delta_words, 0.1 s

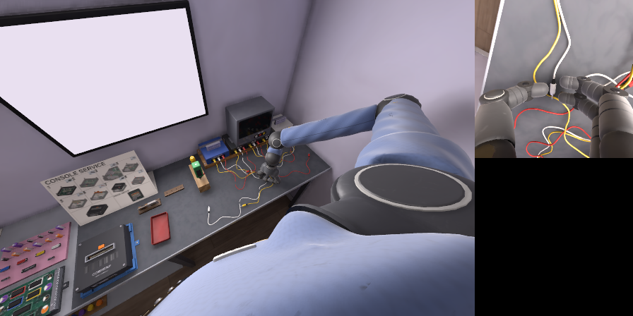R 199 906 529, 6 99 8, -83 1 56, 17, tips 0 -20 159, 15 19 160, -15 19 160. Base. Head -29 52. Camera 927, 0 79 62, 100 0 0

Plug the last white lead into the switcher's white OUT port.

R right 1 down 9 away 2 cw 1 open 1t500500500i500500500m500500500 B500500500 E499500
